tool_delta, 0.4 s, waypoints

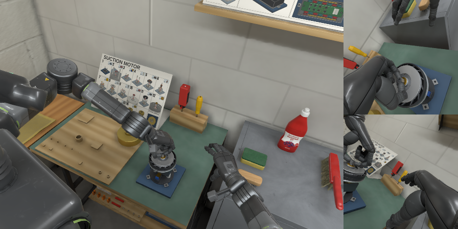R 195 716 579, -23 76 61, -16 -64 75, 96, tips 15 -12 123, 21 106 124, 4 106 125, -13 107 122, -28 104 102. L 13 739 622, -1 100 0, -88 -1 -48, 1, tips 18 -34 105, 19 -58 107, 6 -44 71, -10 -40 63, -21 -39 57. Base. Camera 868, 4 64 77, 100 -7 0

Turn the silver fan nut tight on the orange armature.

R500500500501501499500t500500500r500500500 L501499498501500567499t500493497i501507497m500500496r500500496l500499497 B500500500
